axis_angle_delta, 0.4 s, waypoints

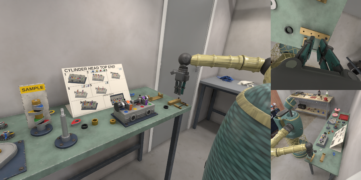R 625 -445 98, 1 2 -100, -3 -100 -2, 19. Base. Camera 90 432 456, 71 -61 -35, -64 -77 5

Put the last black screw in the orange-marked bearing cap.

position: -0.1 -3.8 -3.3; rotation: -1.00 0.01 0.03 0.6
base: 0.0 0.0 0.0
